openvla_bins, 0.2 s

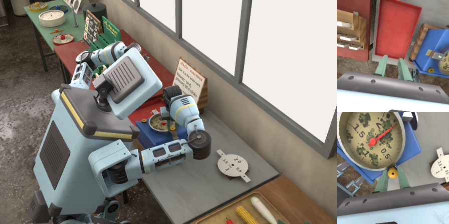R 21 78 1815, 1 78 62, 99 -12 13, 26. L -177 -149 2020, 3 78 62, 49 53 -69, 30. Base. Camera 1397, -2 -78 -62

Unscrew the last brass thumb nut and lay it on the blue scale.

128 124 125 128 128 128 37 128 128 128 128 128 128 69 128 128 128
